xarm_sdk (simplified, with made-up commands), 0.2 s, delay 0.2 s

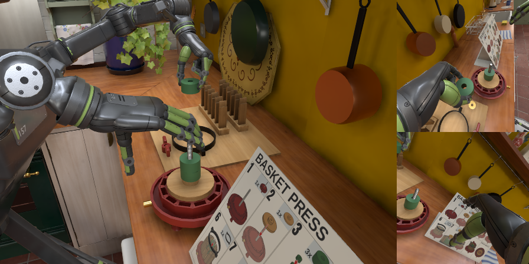R 478 -279 1223, 31 11 -94, 89 32 33, 96, tips 15 -12 123, 21 106 124, 4 106 125, -13 107 122, -28 104 102. L 519 85 1201, -21 -37 -90, -87 50 -1, 28, tips 15 -16 124, 15 -73 125, 7 -45 63, -10 -43 56, -22 -42 51. Base. Camera 540 -684 1502, 0 86 -51, 100 0 -1
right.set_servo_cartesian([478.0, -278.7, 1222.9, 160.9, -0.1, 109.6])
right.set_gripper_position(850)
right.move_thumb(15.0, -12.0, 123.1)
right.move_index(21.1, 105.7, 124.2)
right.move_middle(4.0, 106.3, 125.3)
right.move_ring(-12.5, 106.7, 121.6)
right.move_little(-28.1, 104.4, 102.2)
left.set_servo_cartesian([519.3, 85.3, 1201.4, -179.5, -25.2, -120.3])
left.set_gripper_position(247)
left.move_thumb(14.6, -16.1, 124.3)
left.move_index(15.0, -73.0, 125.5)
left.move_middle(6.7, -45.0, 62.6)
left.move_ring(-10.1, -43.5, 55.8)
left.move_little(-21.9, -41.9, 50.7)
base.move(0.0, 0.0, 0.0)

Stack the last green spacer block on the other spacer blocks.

right.set_servo_cartesian([477.6, -280.2, 1222.9, 160.9, -0.2, 109.6])
left.set_servo_cartesian([518.8, 83.7, 1201.7, -179.5, -25.2, -120.3])
left.set_gripper_position(115)
left.move_thumb(16.9, -39.6, 119.6)
left.move_index(17.9, -50.1, 119.6)
left.move_ring(-10.3, -43.7, 55.6)
left.move_little(-21.6, -41.9, 50.7)
base.move(-1.1, 0.1, -10.5)
